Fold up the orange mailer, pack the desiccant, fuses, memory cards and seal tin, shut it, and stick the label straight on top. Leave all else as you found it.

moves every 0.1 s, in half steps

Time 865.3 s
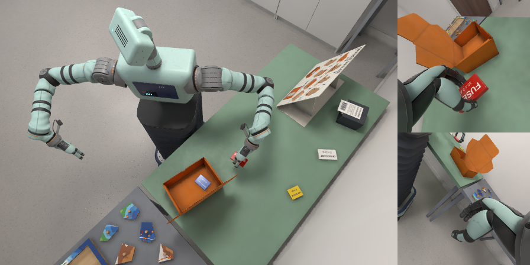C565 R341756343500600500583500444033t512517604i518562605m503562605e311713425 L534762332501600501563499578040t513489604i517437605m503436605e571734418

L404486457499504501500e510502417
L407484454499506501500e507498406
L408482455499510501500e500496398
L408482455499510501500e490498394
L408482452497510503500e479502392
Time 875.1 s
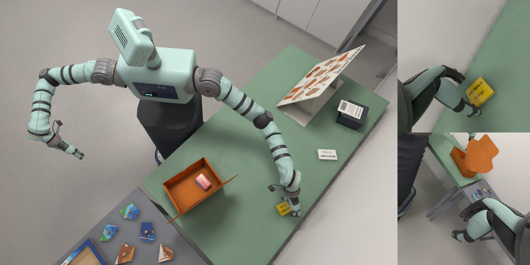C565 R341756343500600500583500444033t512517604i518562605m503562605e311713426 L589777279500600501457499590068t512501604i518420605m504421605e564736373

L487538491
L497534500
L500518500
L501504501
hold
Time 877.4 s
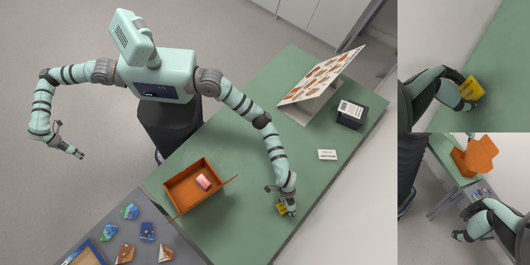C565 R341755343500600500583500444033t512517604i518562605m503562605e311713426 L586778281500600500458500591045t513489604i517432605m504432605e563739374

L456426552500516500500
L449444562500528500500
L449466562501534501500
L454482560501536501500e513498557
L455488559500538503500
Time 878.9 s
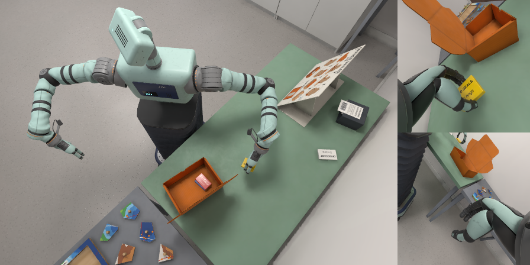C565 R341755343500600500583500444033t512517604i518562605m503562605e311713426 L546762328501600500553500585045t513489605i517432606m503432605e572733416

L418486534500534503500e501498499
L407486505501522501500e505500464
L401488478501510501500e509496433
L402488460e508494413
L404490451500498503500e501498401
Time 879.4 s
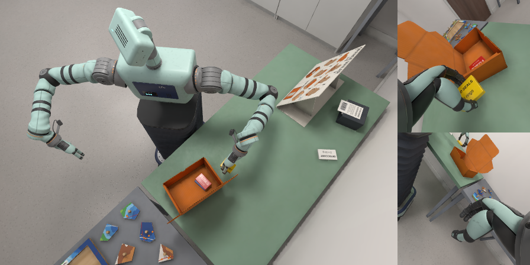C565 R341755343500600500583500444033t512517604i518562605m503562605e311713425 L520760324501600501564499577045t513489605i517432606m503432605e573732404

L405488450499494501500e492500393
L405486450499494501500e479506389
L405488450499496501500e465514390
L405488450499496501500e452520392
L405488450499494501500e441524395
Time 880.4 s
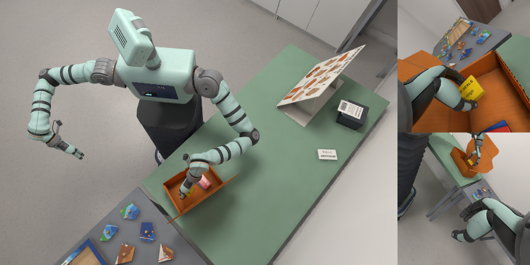C565 R340756343500600500583500444033t512517604i518562605m503562605e311713426 L474765299500600501557499582045t513489605i517432606m503432605e548741355

L496592499t500480497i500513498
L501584501e483548536
L503562503
L501538501
L501516501
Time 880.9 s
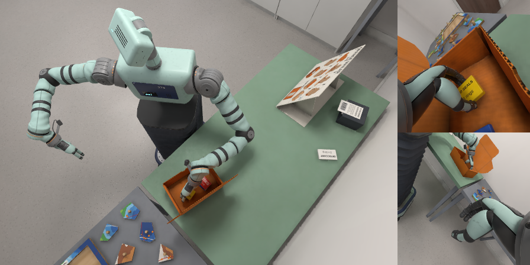C565 R341755343500600500583500444033t512517604i518562605m503562605e311713426 L473782298500600501558499582045t511490605i518433605m504432605e544751362

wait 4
L501498501
hold
L503498500
Lt502479496
hold
hold
Lt501490499i500506499m500504499
Lt500501500i500501500m500501500
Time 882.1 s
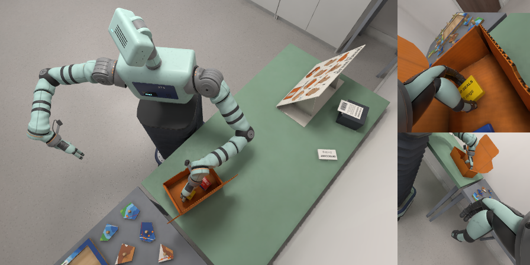C565 R341756343500600500583500444033t512517604i518562605m503562605e311713426 L474783298500600500558500582045t512490604i518433605m504432605e545751362

Li500499500m500499500
Lt500501500i500498500m500498500
Lt500501500i500497500m500497500
Lt500502500i500497500m500496500
Lt500507500i500492500m500491500
Lt501505500i500493500m500491500
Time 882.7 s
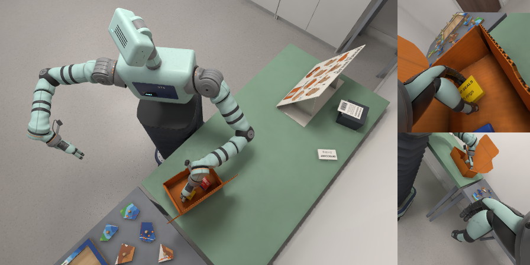C565 R341756343500600500583500444033t512517604i518562605m503562605e311713426 L474783298500600500557500582057t511496605i518426605m504426605e545751362

Li500496500m500492500
Lm500495500
hold
hold
L501452501t500506500i500494500m500492500
L501404501t500512499i500491500m500486499
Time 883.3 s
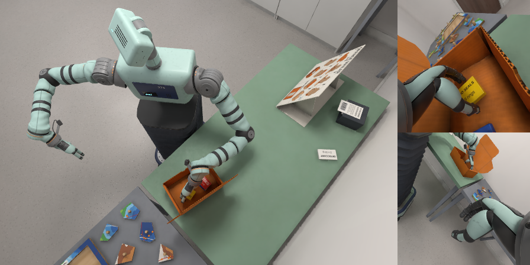C565 R341756343500600500583500444033t512517604i518562605m503562605e311713426 L474779298500600500557500582066t512499605i518423606m504418605e545750361

L504390504t500512499i500490500m500491500
L513396509i500493499m500497500
L541420526500506500500i500496499
L570448542500512500500e564460539
L588468552500514500500e571468567
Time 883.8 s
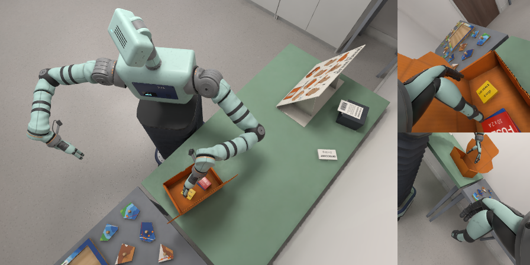C565 R340756343500600500583500444033t512517604i518562605m503562605e311713426 L482756303500600499561501579081t512510603i518411604m503410605e556736359

L595482556501514499500e572466584
L596488557503514500500e567466593
L595490556503514500500e556468599
L592490556501514499500e543474601
L595488556501514499500e531482600
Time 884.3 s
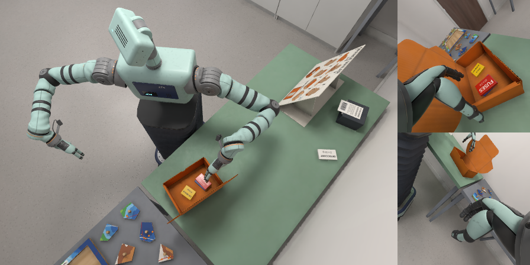C565 R341755343500600500583500444033t512517604i518562605m503562605e311713426 L508753318499600499571501571081t512510603i518411604m503410605e572729386

L596490555501512499500e519492598
L596492552500508497500e509496592
L599496546501500496500e502500585
L603502539501492493500e495502574
L605508530500482492500e491504567
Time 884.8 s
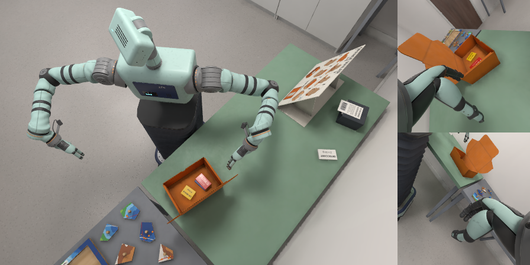C565 R341755343500600500583500444033t512517604i518562605m503562605e311713426 L535752331501600499573500568081t512510603i518411604m503410605e574729411

L605510524500474492500e487508559
L606512520498470490500e486510549
L607516519499466489500e485512540
L607516519499464489500
L606514517497464489500
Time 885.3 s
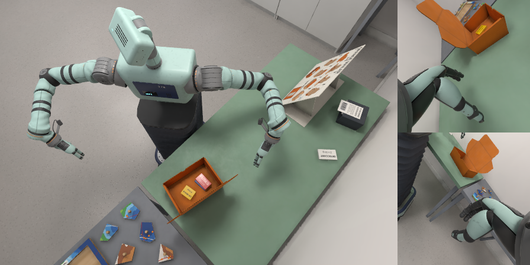C565 R341755343500600500583500444033t512517604i518562605m503562605e311713425 L564756335509600499550497586081t512510603i518411604m503410605e570732424

L606516517497466489500
L606516517498466490500e488518511
L607514516498464490500
L607514516497464489500
L607514516497464489500
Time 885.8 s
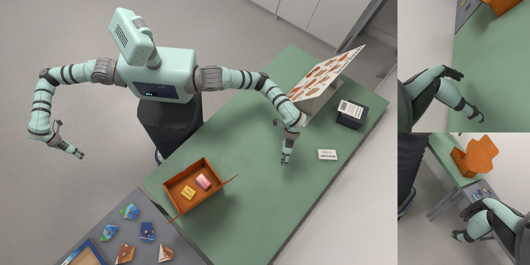C565 R341755343500600500583500444033t512517604i518562605m503562605e311713425 L593760339517599500519496598081t512510603i518411604m503410605e568736426

L606514514497464489500e495516485
L606514514498464487500e497516476
L605516512498464487500
L605516509497464489500
L607516507497464489500
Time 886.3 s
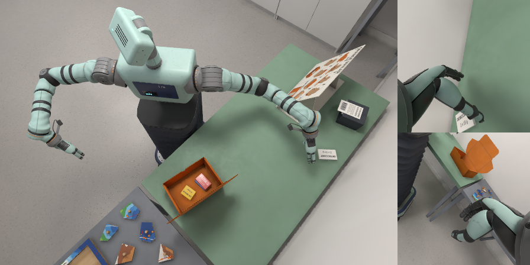C565 R341755343500600500583500444033t512517604i518562605m503562605e311713425 L622766342524597505486499599081t512510603i518411604m503410605e568738419

L608516506498464487500
L598516505498466487500
L558508504498480490500
L519498503
L503496503500498497500
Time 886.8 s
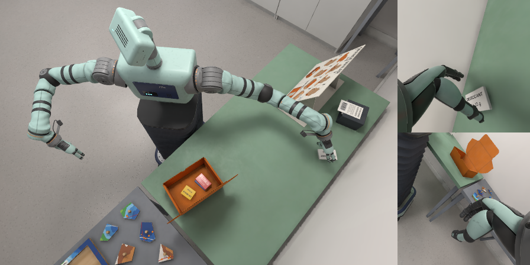C565 R341755343500600500583500444033t512517604i518562605m503562605e311713425 L642769343529595509464502593081t512510603i518411604m503410605e570737410

hold
hold
L523524510499506499500
L543550518499512499500
L539550514500508500500
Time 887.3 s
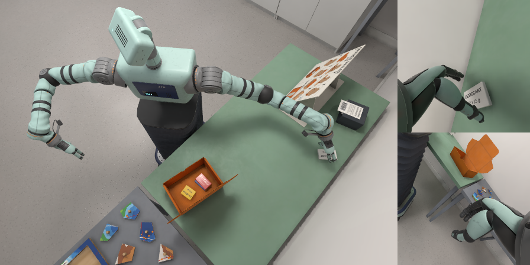C565 R341755343500600500583500444033t512517604i518562605m503562605e311713425 L647775344530595507468503595081t512510603i518411604m503410605e571737407

L524538506
L514530502
L510526501
L506514503
hold
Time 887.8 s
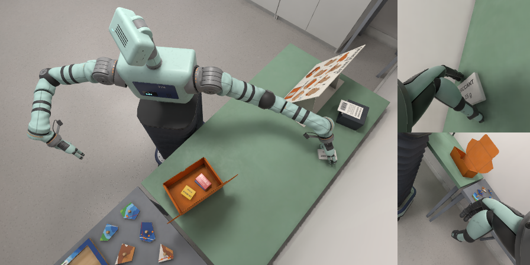C565 R341755343500600500583500444033t512517604i518562605m503562605e311713425 L651784345530595507469502595081t512510603i518411604m503410605e571736400

hold
L500496503500502500500
hold
hold
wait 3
L499496501
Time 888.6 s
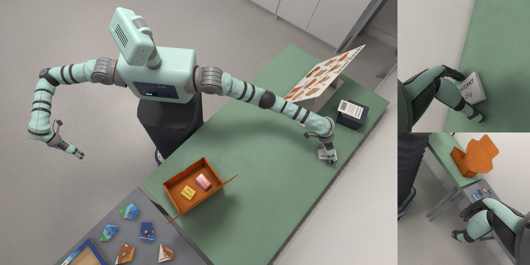C565 R341755343500600500583500444033t512517604i518562605m503562605e311713426 L652784345530595507470502595081t512510603i518411604m503410605e571736400

hold
L499496501
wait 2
Lt500491501i500505501m500505500
L499498501
L499500501t500492501i500505501m500505500
Lt500494500i500505500m500505500
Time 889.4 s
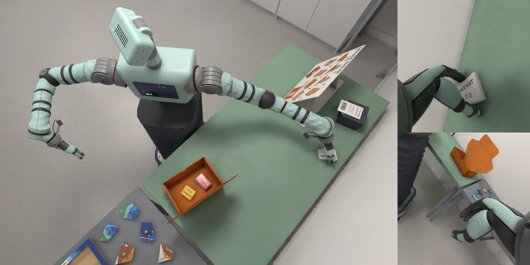C565 R341755343500600500583500444033t512517604i518562605m503562605e311713425 L651784345530595507470502595074t512502604i518416605m504415605e571736400

Lt500494500i500505500m500505500
L500498503m500505500
Lt501494500i500505500m500505500
L500500503t501493500i500505500m500505500
Li500505500m500505500
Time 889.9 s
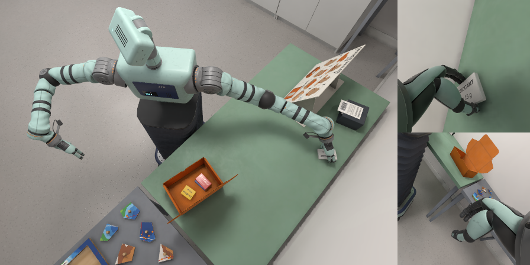C565 R341756343500600500583500444033t512517604i518562605m503562605e311713425 L651784345530595507470502595060t512496604i518423605m504422605e571736400

Lt501494500i500505500m500505500
Lt501500500i500506500m500499500
Li500506500m500499500
Li500506500
Li500506500
Li500506500
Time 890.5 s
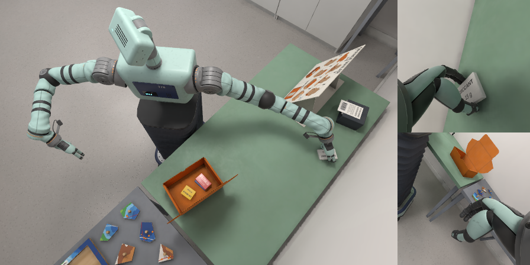C565 R341756343500600500583500444033t512517604i518562605m503562605e311713425 L651784345530595507470502595057t512495604i517428605m504423605e571736400

L500496503t501494500i500503500m500502500
L496490502t501486500i500507500m500504500
L475476501500502500500t501478498i500511499m500507499
L448462498500506500500t501479498i500513499m500506500
L422462491499518504500i500515499m500507500e483524552
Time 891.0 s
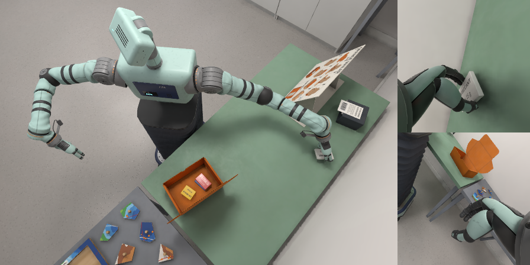C565 R341755343500600500583501444033t512517604i518562605m503562605e311713425 L646780344530595507472502596052t513491604i518428605m504426605e570739408

L404470484500530508500t501480497i499516498e484522542
L397474480501536511500
L397476477501538511500
L397476477501538511500
L398476478501538511500
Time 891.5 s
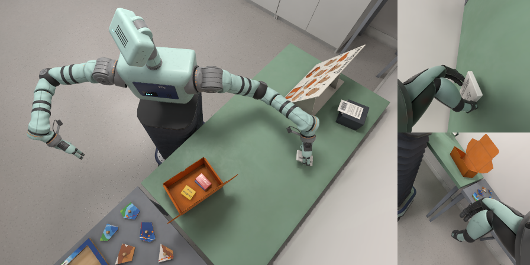C565 R341755343500600500583500444033t512517604i518562605m503562605e311713425 L615772338524597498507500600050t512491604i518428605m503427605e566742418

L400476482501538511500
L401476484502538513500e500494508
L403478488505538512500e504492504
L405478489505538512500
L408478492506538511500
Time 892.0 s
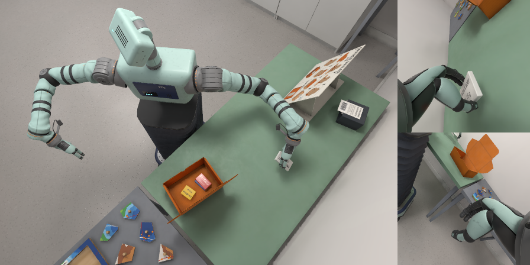C565 R341756343500600500583500444033t512517604i518562605m503562605e311713425 L591767334514599495538499593050t512491604i518428605m503427605e567740421

L409478496508538510500
L409478499508536510500
L409478499508536512500e513482485
L409478496509538511500e514482475
L409478496508538510500
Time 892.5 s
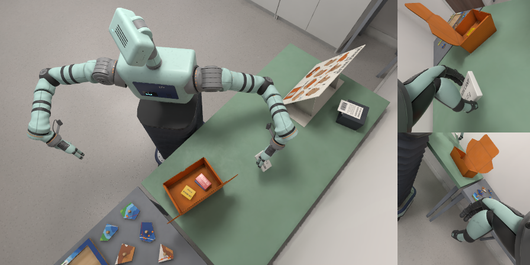C565 R341755343500600500583500444033t512517604i518562605m503562605e311713425 L563762333505600500570496572050t512491604i518428605m503427605e571734418

L411478497508536510500
L411478497509536511500
L411478497509538511500
L408480498508538510500e510486447
L403480494506534508500
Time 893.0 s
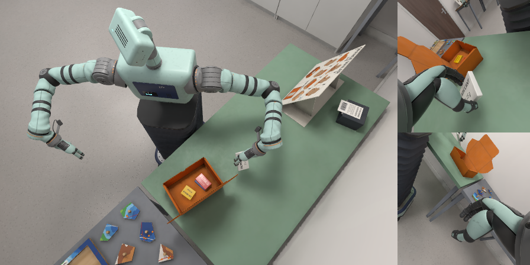C565 R341755343500600500583500444033t512517604i518562605m503562605e311713425 L537757332499600508590498543050t512491604i518428605m503427605e575728407

L399478490503530508500
L396482481
L397488471494502500500e489508431
L403492464488486495500e484516434
L413494459485474492500e481516437
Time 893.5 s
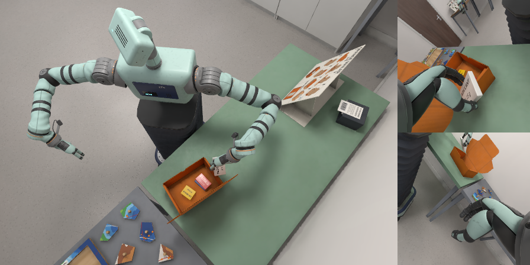C565 R341756343500600500583500444033t512517604i518562605m503562605e311713426 L510755324501600505591497541050t512491604i518428605m503427605e574727389

L420498457484470491500e478516435
L424498459481468491500e472516432
L426498460481468491500e465520428
L427498458481468491500e452526422
L427498458481468491500e439530418
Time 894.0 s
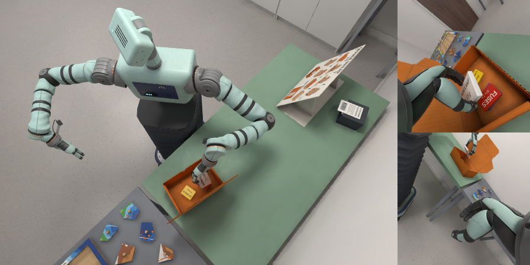C565 R341755343500600500583500444033t512517604i518562605m503562605e311713426 L490756312512599492575496566050t512491604i518428605m503427605e565731368

L427498458481466491500e428530416
L426500457481466491500e415530418
L429508460482470490500e410532430
L446540470485478492500
L465572482490484496500
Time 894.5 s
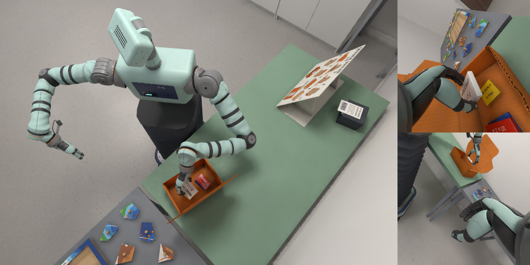C565 R340756343500600500583500444033t512517604i518562605m503562605e311713426 L473763302524596483554501584050t512491604i518428605m503427605e544741351

L484584494494492497500
L497582500
L503562503
L503538503
L501518501
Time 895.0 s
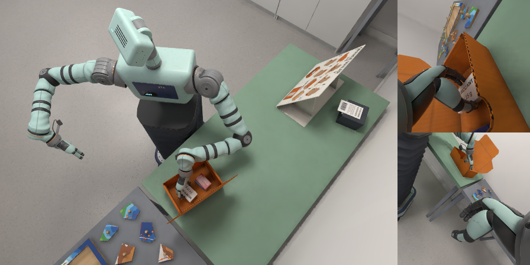C565 R341755343500600500583500444033t512517604i518562605m503562605e311713426 L471779301526595482553502585051t512491604i518429605m503427605e541749356

hold
hold
hold
L503504500t500490499i500508500m501502500
Lt500499500i500499500m500500501
Lt500501500m500499500
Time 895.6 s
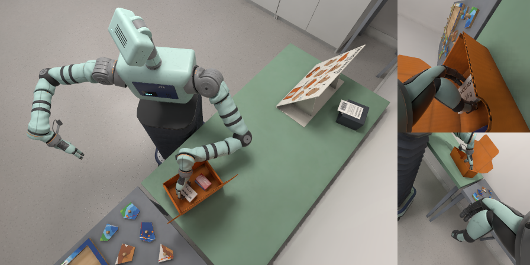C565 R341756343500600500583500444033t512517604i518562605m503562605e311713426 L471779301525595481553503585052t512492604i518428605m503427604e541749356

Lt500501500i500498500m500498500
Lt500502500i500498500m500497500
Lt500502500i500497500m500497500
Lt501508500i500495500m501493501
Lt501506500m501494501
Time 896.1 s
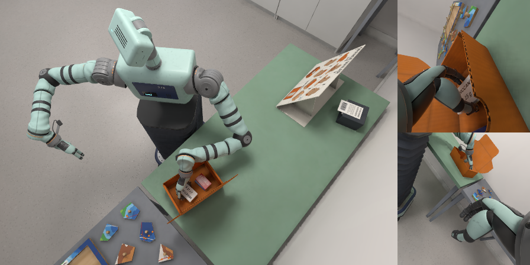C565 R341756343500600500583500444033t512517604i518562605m503562605e311713426 L471780301525595482553502585060t512496604i518424605m502422605e541749356

Lm501497500
Lt500501500m500502500
Lm500503500
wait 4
L503498503
hold
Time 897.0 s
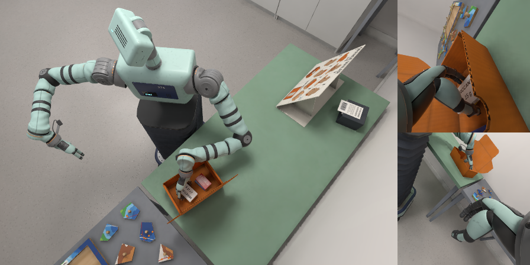C565 R341756343500600500583500444033t512517604i518562605m503562605e311713426 L471780301525595482553502585066t513500604i518422605m503421605e541749356

hold
hold
R531496496500488500500t500498500i500502500m500502500 L501452501
R559496488500476500500 L500408503501502501500e501468469
R567496485500472500500 L496408510506512505500
R566496487500472500500 L490426520509522508500
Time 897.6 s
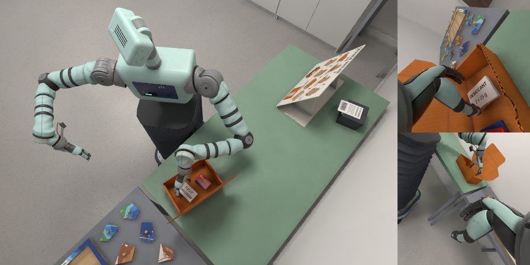C565 R350756341500600501590501457036t512515604i518564605m503564605e311715418 L471766302523596483556502583066t512500604i518422605m503421605e542744352

R566496487499472499500 L484450526511528512500
R566496487499472499500 L483470528514530515500
R566496487500472500500 L482482529516532515500
R563496487500474500500 L483486528515532513500
R539496492499484499500 L490490518508520510500
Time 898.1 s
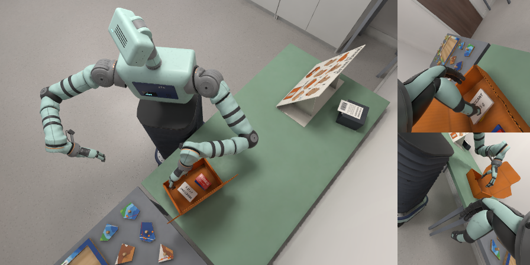C565 R366755337499600501598501480036t512515604i518564605m503564605e315721403 L466759309509599489575500566066t512500604i518422605m503421605e546739351

hold
hold
hold
hold
hold
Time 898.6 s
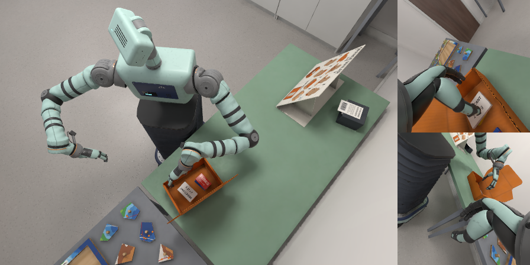C565 R369755336500600500599500485036t512515604i518564605m503564605e315721401 L465758310506599491579501562066t512500604i518422605m503421605e546739351

hold
R503498503
hold
R501496501
hold
hold
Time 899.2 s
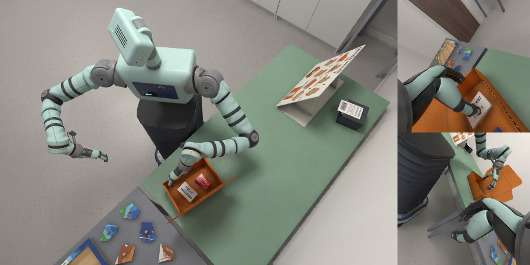C565 R370755336500600500599500485036t512515604i518564605m503564605e315721401 L465758310506599491579501562066t512500604i518422605m503421605e546739351

R501492501 L501492501e501488496
R503478503e499470499 L500478503e511452491
R502460504e499444501 L502460504e515420492
R500448506e500434503 L503448503e514408496
R502446504e501436501 L502444504e510410495
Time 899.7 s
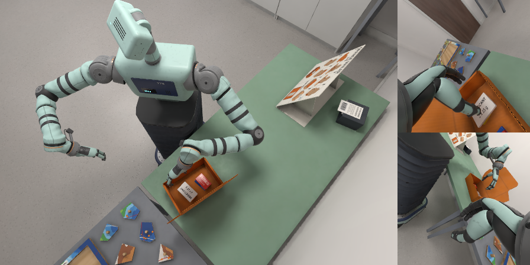C565 R370748336500600500599500485036t512515604i518564605m503564605e315711402 L465750310506599491579501562066t512500604i518422605m503421605e549724350

R501450501e503444500 L501450501e506422497
R500458500e504452498 L501458499e503434500
R500462500e504458501 L500462500e501440501
R500470500e506462500 L501470501e502444504
R501484501e506472500 L501484501e502458504
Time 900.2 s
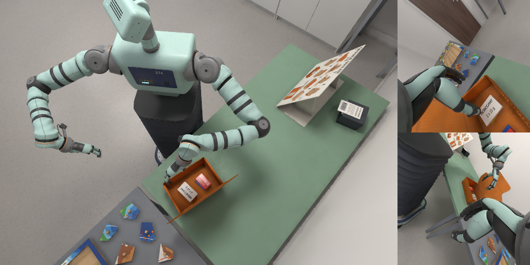C565 R370737336500600500599500485036t512515604i518564605m503564605e315697402 L465739310506599491579501562066t512500604i518422605m503421605e551704350

Le497480500
hold
hold
hold
L502496504500500500500
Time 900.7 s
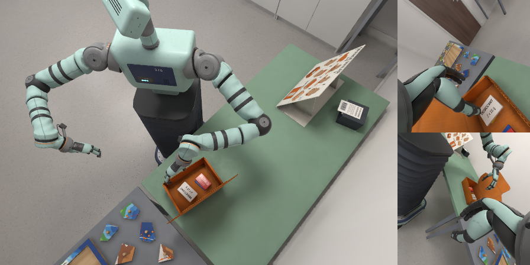C565 R370737336500600500599500485036t512515604i518564605m503564605e316695402 L465739310506599491579501562066t512500604i518422605m503421605e551702350

L502496504 B501499503
B502496512
B504493524
B507490535
B509486545
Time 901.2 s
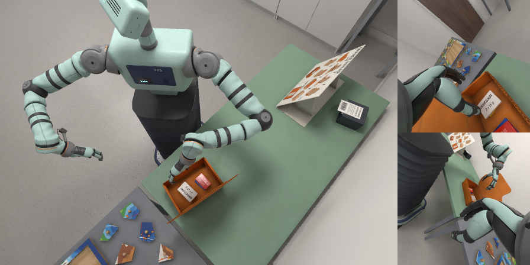C565 R373736330500600500600500491036t512515604i518564605m503564605e314695392 L470739310506599491574501567066t512500604i518422605m503421605e553702356

B511483554
B513482562
B514480569
B515479573
B516478576
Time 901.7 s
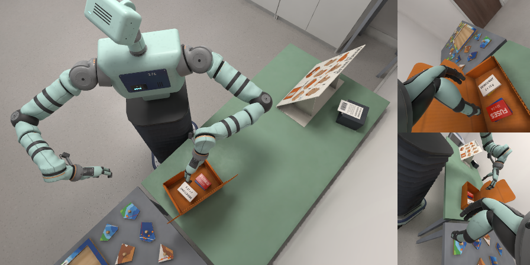C565 R387736308500600500599500516036t512515604i518564605m503564605e315695354 L486739313508599493556501583066t512500604i518422605m503421605e555702378

B516478576
B516478574
B515479571
B513481566
B512483559
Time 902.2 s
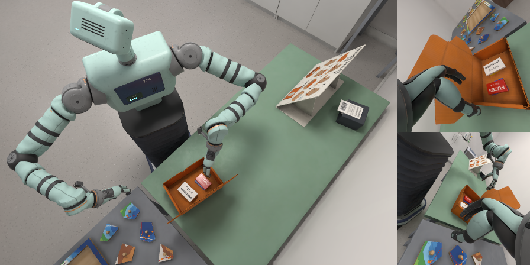C565 R409737288500600500590500543036t512515604i518564605m503564605e328695313 L503739320510599496531501595066t512500604i518422605m503421605e552702402

B510485550
B508488541
B506491530
B504494518
hold
